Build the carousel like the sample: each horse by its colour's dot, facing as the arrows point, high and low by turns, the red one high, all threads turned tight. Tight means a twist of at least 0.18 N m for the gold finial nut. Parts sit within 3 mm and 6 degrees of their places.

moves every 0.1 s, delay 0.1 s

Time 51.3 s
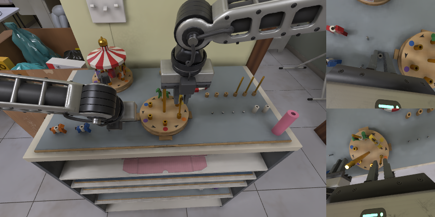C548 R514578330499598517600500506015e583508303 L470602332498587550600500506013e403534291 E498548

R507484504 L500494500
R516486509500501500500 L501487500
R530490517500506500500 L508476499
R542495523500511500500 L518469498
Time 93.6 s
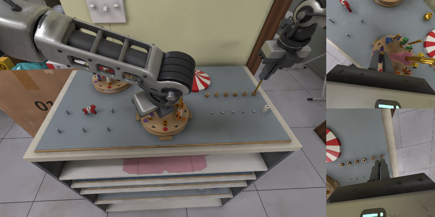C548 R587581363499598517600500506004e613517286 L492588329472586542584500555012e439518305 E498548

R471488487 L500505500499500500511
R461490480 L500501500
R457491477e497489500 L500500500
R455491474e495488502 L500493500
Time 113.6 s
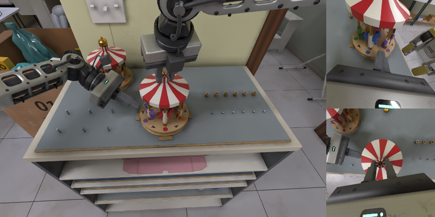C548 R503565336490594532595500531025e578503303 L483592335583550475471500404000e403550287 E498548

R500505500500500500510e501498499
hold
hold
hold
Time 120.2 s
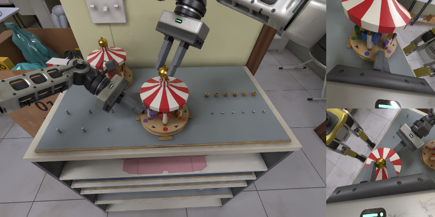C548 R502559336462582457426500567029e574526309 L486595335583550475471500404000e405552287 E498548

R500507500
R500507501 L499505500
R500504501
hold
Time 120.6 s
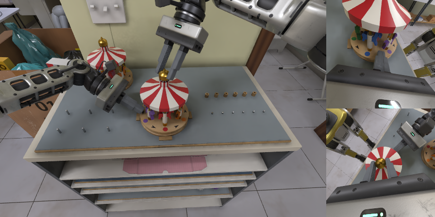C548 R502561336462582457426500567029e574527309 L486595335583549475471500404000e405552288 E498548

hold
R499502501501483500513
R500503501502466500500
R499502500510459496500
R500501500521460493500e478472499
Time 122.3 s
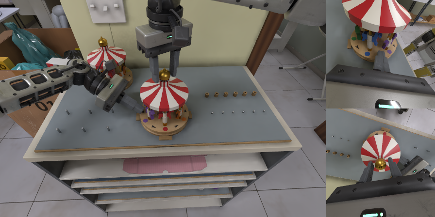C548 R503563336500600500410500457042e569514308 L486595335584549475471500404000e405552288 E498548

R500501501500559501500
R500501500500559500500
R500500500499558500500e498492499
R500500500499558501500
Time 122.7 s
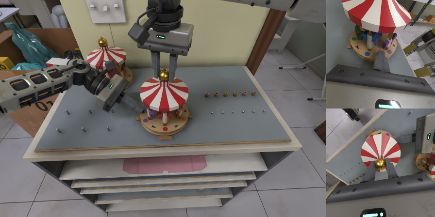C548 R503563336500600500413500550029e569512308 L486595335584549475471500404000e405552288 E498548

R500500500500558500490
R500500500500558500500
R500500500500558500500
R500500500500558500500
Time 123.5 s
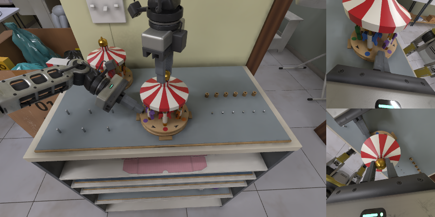C548 R503563336500600500561500579029e569506306 L486595335584549475471500404000e405552288 E498548

R500500500500558500500
R500500500500558500500e498488496
R500500500500558500500
R500500500500558500500
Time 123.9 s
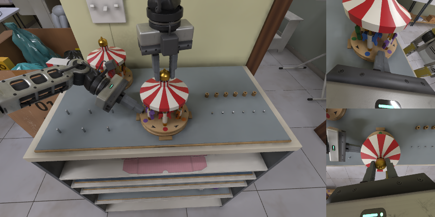C548 R503563336500600500599500517029e568503306 L486595335584549475471500404000e405552288 E498548

R500500500500558500500
R500500500500559500500
R499500500500559500500
R499500500500558500500
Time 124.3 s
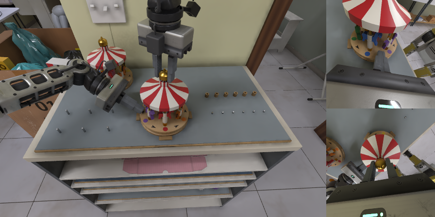C548 R503563336500600500570500428029e567498304 L486595335584549475471500404000e405552288 E498548

R499501500500558500500
R499501500500554500500
R499500500500534500500
R499500500500513500500
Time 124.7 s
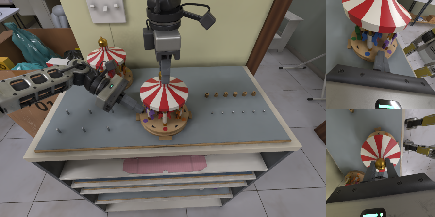C548 R503563336500600500505500400029e565495303 L486595335584549475471500404000e405552288 E498548

hold
hold
R499500500500487500510
R499500500500473500500
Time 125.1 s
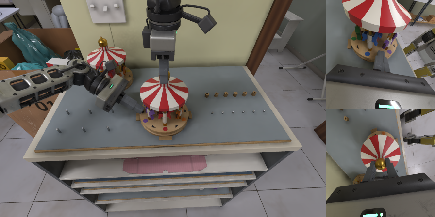C548 R503563336500600500493500400029e565495302 L486595335584549475471500404000e405552288 E498548

R500501501500459500500
R501501501500449500500e504507503
R501501501500445500500
R500500501500444500500
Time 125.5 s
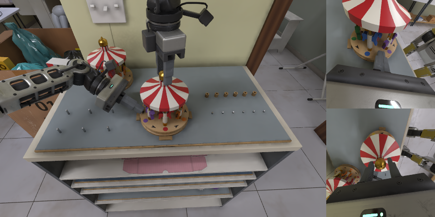C548 R503563336500600500555500416039e567498304 L486595335584549475471500404000e405552288 E498548

R500500501500444500500
R500500501500445500500
R500501500500445500500
R500501500500444500500
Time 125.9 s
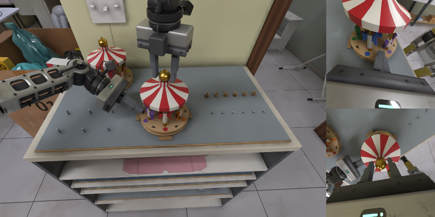C548 R503563336500600500598500483039e568503305 L486595335584549475471500404000e405552288 E498548

R500500500500444500500
R500500501500444500500
R500500501500444500500
R500501501500444500500e501504501
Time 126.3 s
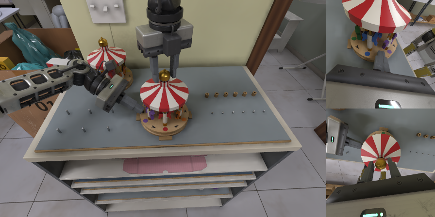C548 R503563336500600500580500560039e569507307 L486595335584549475471500404000e405552288 E498548

R500501500500445500500
R500500500500445500500
R500500501500444500500
R500500501500444500500
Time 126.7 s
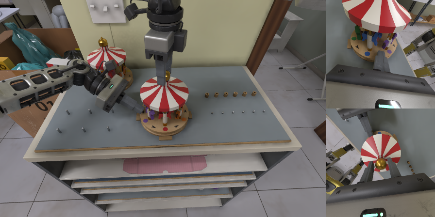C548 R503563336500600500521500598039e569508307 L486595335584549475471500404000e405552288 E498548

R500500501500444500500
R500501500500444500500
R499501500500444500500
R500500500500444500500
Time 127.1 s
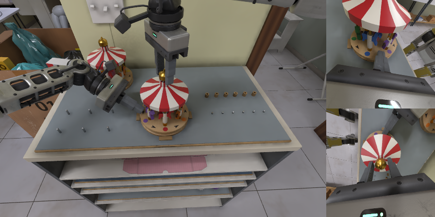C548 R503563336500600500434500575039e569512308 L486595335584549475471500404000e405552288 E498548

R500500500500444500500
R500501501500445500500e498502501
R499501501500445499500
R499500500500444500500
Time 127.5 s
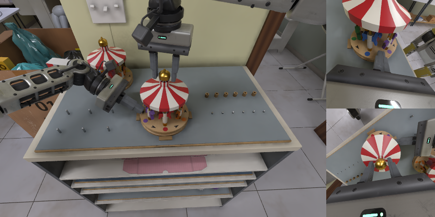C548 R503563336500600500400500504039e569513308 L486595335584549475471500404000e405552288 E498548

R500500500500444500500
R501501501500448500500
R500500501500467500500
R500500500500491500483
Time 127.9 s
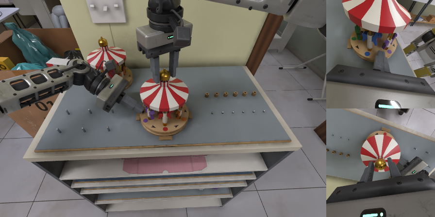C548 R503563336500600500421500439039e569515309 L486595335584549475471500404000e405552288 E498548

R500500500500522500500
R500501501500545500500
R499501500500556500500
R499501500500558500500e501492498
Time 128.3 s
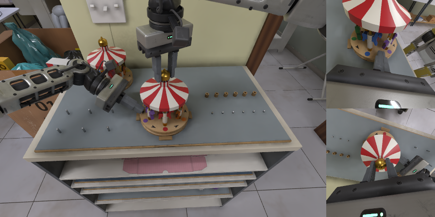C548 R503563336500600500406500467029e569515309 L486595335584549475471500404000e405552288 E498548

R500501500500558500500
R500501500500558500490
R500501500500559500500
R500501500500559500500
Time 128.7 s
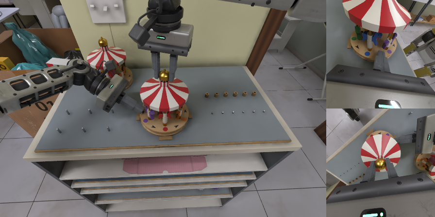C548 R503563336500600500408500540029e569512308 L486595335584549475471500404000e405552288 E498548

R500501500500558500500
R500501500500558500500
R500501500500558501500e500492498
R500501500500558501500
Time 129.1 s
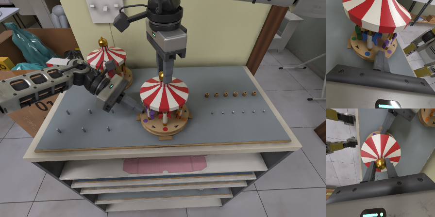C548 R503563336500600500470500595029e569510308 L486595335584549475471500404000e405552288 E498548

R500501500500558500500
R500501500500558500500
R500501500500559500500
R500501500500559500500
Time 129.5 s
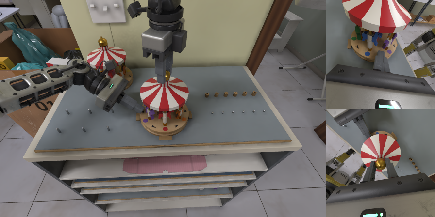C548 R503563336500600500552500585029e569507307 L486595335584549475471500404000e405552288 E498548

R500501500500558500500e498490497
R500501500500558500500
R500501500500558500500
R500501500500558500500
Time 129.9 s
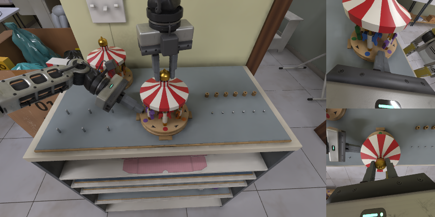C548 R503563336500600500600500506029e568503305 L486595335584549475471500404000e405552288 E498548

R499501500500558501500
R499501500500559501500
R499501500500558500500e496488496
R499501500500558500500
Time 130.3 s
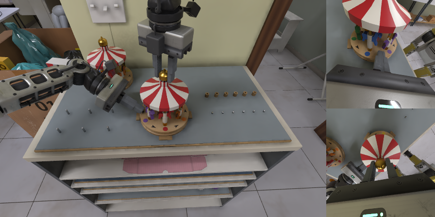C548 R503563336500600500577500436029e567500305 L486595335584549475471500404000e405552288 E498548

R499501500500558501500
R499501500500554501500
R499501500500535500500
hold
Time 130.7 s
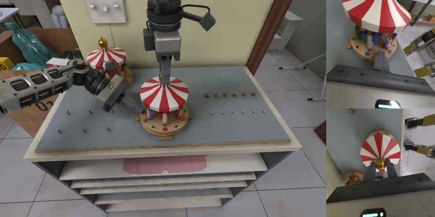C548 R503564336500600500498500400029e565495303 L486595335584549475471500404000e405552288 E498548

R499501500500502500500
hold
R500500501500500500500
hold
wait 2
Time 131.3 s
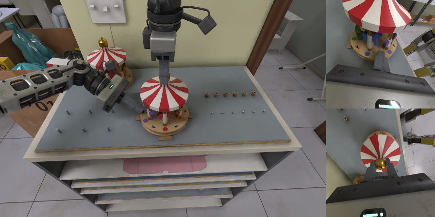C548 R503564336500600500493500400029e565495303 L486595335584549475471500404000e405552288 E498548

R499500500500487500510
R499501500500472500500
R500501500500459500500
R500500501500450500500
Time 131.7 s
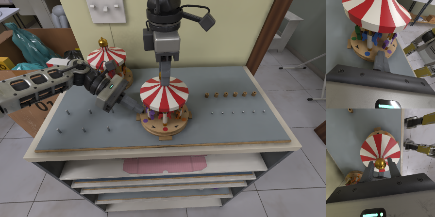C548 R503564336500600500519500402039e566496303 L486595335584549475471500404000e405552288 E498548

R501500501500445500500
R500501501500444500500
R500501500500445500500
R500500501500445500500
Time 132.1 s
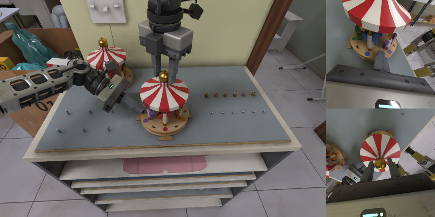C548 R503564336500600500584500445039e567501305 L486595335584549475471500404000e405552288 E498548

R500500501500444500500
R500500501500444500500
R500501500500444500500e500505502
R500500500500444500500
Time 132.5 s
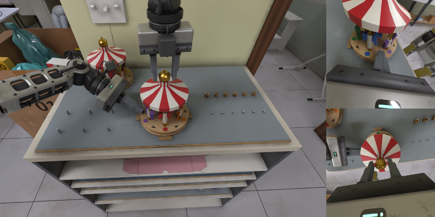C548 R503564336500600500597500524039e568505306 L486595335584549475471500404000e405552288 E498548

R500500500500444500500
R500501501500445500500
R500501501500445500500
R500500501500444500500
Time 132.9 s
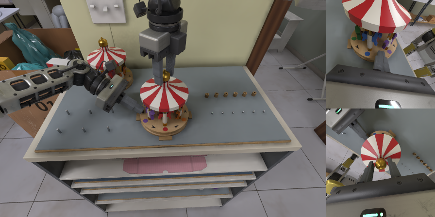C548 R503564336500600500549500587039e569508307 L486595335584549475471500404000e405552288 E498548

R500500500500444500500
R500500500500444500500
R500501500500444500500
R499501501500444500500e499503501
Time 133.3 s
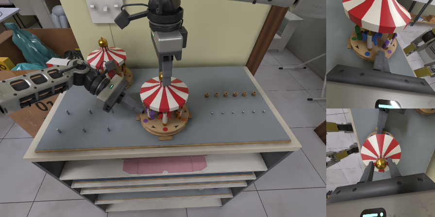C548 R503564336500600500470500595039e569511308 L486595335584549475471500404000e405552288 E498548

R500501501500444500500
R500500500500444500500
R500500500500445500500
R500500501500445500500
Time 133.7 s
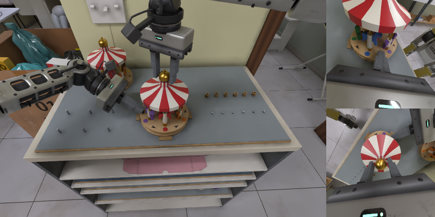C548 R503564336500600500406500534039e570513308 L486595335584549475471500404000e405553288 E498548

R499500501500444500500
R500501500500444500500
R500501500500444499500
R500500501500448500500
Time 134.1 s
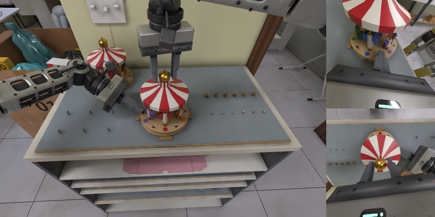C548 R503564336500600500407500464039e570515309 L486595335584549475471500404000e405553288 E498548

R499500501500467500500
R500501501500491500483
R500501500500522500500e500494499
R500501500500546500500
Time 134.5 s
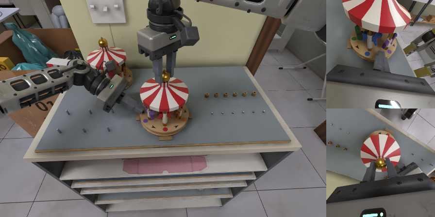C548 R503564336500600500425500434029e569516309 L486595335584549475471500404000e405553288 E498548

R500501500500556500500
R500501500500558500500
R500501500500558500490
R500501500499558500500
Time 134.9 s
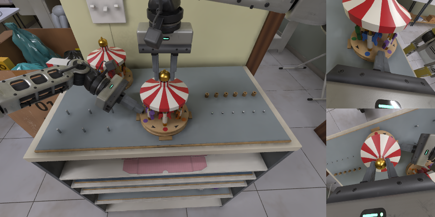C548 R503564336500600501400500510029e569514308 L486595335584549475471500404000e405552288 E498548

R500501500499558500500
R499501500500558500500
R499501500500558500500
R499501500500559500500e500492498
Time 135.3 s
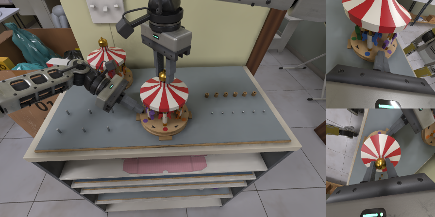C548 R503564336500600500442500581029e569512308 L486595335584549475471500404000e405552288 E498548

R499501500500559500500
R499501500500558500500
R499501500500558500500
R499501500500558500500
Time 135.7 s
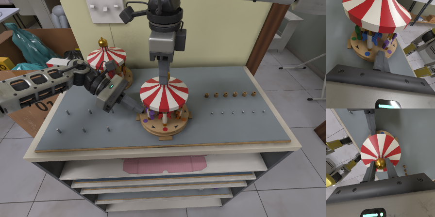C548 R503564336500600500533500594029e569509307 L486595335584549475471500404000e405553288 E498548

R499501500500558500500
R499501500500558501500e499490497
R499501501500558500500
R499501501500558500500
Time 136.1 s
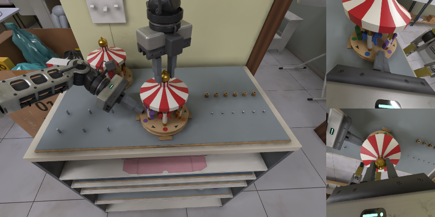C548 R503564336500600500593500537029e568505306 L486595335584549475471500404000e405552288 E498548

R500501501500559500500
R500501501500559500500
R500501501500558500500
R500501501500558500500
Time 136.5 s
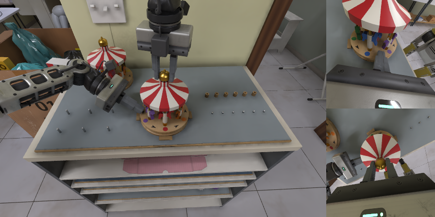C548 R503564336500600500593500464029e568503305 L486595335584549475471500404000e405552288 E498548

R500501501500558500500
R500501501500558500500
R500501500500558500500e496487495
R500501500500555500500
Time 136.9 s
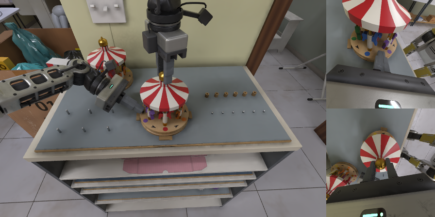C548 R503564336500600500524500403029e566498304 L486595335584549475471500404000e405552288 E498548

R500501500500535500500
R500501500500513500500
hold
hold
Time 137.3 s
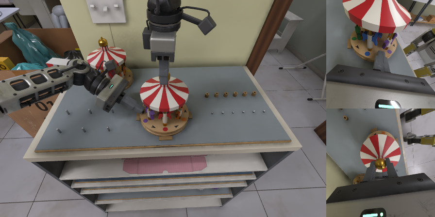C548 R503564336500600500493500400029e565496303 L486595335584549475471500404000e405552288 E498548

R500500500500487500510
R500500500500473500500
R500500501500459500500
R500500501500450500500
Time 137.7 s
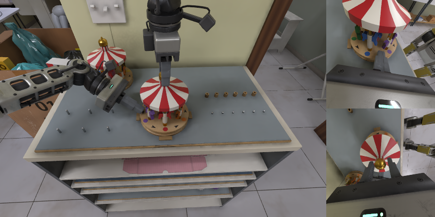C548 R503564336500600500519500402039e566497303 L486595335584549475471500404000e405552288 E498548

R500500501500446500500
R500501501500445500500
R500501501500444500500
R500500501500444500500
